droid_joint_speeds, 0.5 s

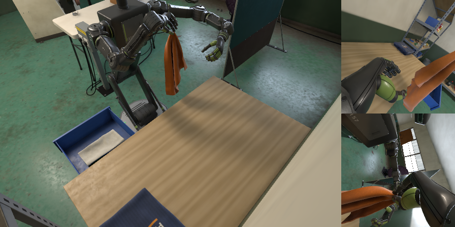R joints 84 13 -33 74 118 -99 -80, 445 13 1304, 14 63 -77, -82 51 26, 0, tips 17 36 124, 22 51 126, 4 46 125, -13 47 122, -27 49 109. L joints 73 54 -70 71 145 -66 -3, 535 199 1119, -42 -80 -44, -89 46 1, 50, tips 14 -15 124, 21 -79 125, 4 -79 125, -12 -80 122, -27 -82 109. Torso joints 479. Base. Camera 1214 -682 1849, -50 42 -76, 68 73 -5

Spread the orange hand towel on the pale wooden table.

[0.00, 0.00, 0.00, 0.00, 0.00, 0.00, 0.00, 1.00, 0.000, 0.000, 0.000, 0.000, 0.000, 0.000, 0.000, 0.000, 0.000, 0.000, 0.000, 0.000, 0.000, 0.000, 0.000, 0.00, 0.00, 0.00, 0.00, 0.00, 0.00, 0.00, 0.48, 0.000, 0.000, 0.000, 0.000, 0.000, 0.000, 0.000, 0.000, 0.000, 0.000, 0.000, 0.000, 0.000, 0.000, 0.000, 0.000, 0.000, 0.000, 0.000]
